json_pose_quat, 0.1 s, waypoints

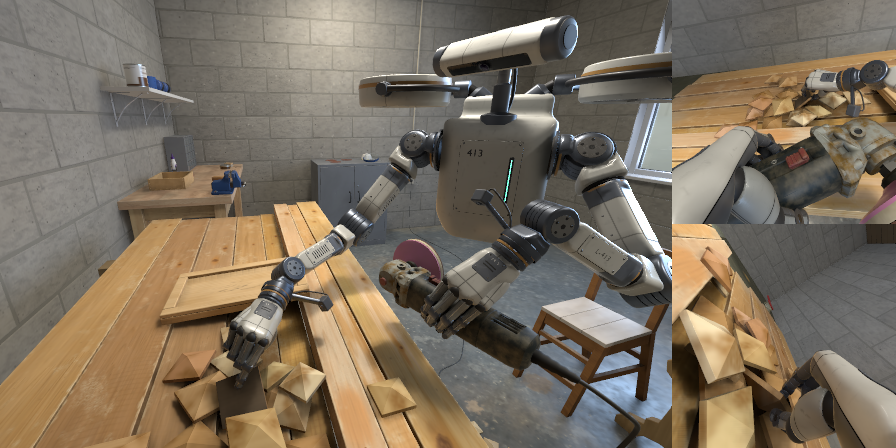R 636 -284 884, 58 -10 -81, 74 48 47, 2, tips 15 35 124, 16 60 125, 6 45 64, -10 41 57, -22 40 52. L 414 -7 999, -16 -41 -90, -93 37 0, 59, tips 16 -7 125, 20 -81 125, 4 -81 125, -13 -80 121, -28 -93 108. Camera 926 92 1317, -81 -50 -31, -53 85 0
{"right": {"position": [0.636, -0.284, 0.884], "rotation": [0.287, 0.497, 0.811, 0.115], "gripper": 0.002, "thumb": [0.015, 0.035, 0.124], "index": [0.016, 0.060, 0.125], "middle": [0.006, 0.045, 0.064], "ring": [-0.010, 0.041, 0.057], "little": [-0.022, 0.040, 0.052]}, "left": {"position": [0.414, -0.007, 0.999], "rotation": [0.188, 0.544, -0.808, 0.128], "gripper": 0.059, "thumb": [0.016, -0.007, 0.125], "index": [0.020, -0.081, 0.125], "middle": [0.004, -0.081, 0.125], "ring": [-0.013, -0.080, 0.121], "little": [-0.028, -0.093, 0.108]}}

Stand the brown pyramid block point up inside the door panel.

{"right": {"position": [0.631, -0.288, 0.895], "rotation": [0.288, 0.497, 0.810, 0.116], "gripper": 0.000, "thumb": [0.016, 0.044, 0.121], "index": [0.017, 0.051, 0.122], "ring": [-0.010, 0.042, 0.056], "little": [-0.021, 0.041, 0.051]}, "left": {"position": [0.413, -0.007, 1.004], "rotation": [0.188, 0.540, -0.810, 0.128], "gripper": 0.045, "thumb": [0.016, -0.044, 0.118], "index": [0.021, -0.063, 0.123], "middle": [0.004, -0.073, 0.123], "ring": [-0.013, -0.075, 0.121]}}
